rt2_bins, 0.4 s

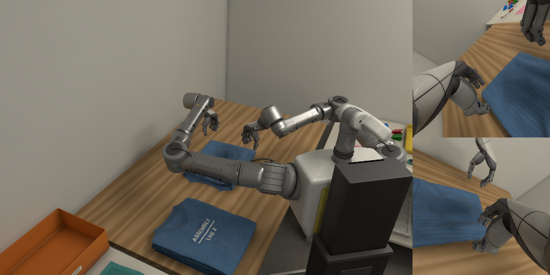R 516 190 138, -1 1 -100, 93 38 0, 48, tips 13 18 134, 25 83 136, 7 83 135, -11 84 131. L 672 360 137, -1 0 -100, -64 77 1, 49, tips 13 -18 134, 25 -83 135, 7 -83 136, -11 -84 132. Base. Camera -845 618 1073, 83 -13 -54, -16 -99 -1

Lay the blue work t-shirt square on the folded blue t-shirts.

0 155 119 120 126 130 73 136 128 128 128 128 128 128 128 128 128 128 128 128 142 119 120 130 130 139 135 128 128 128 128 128 128 128 128 128 128 128 128 128 128 128
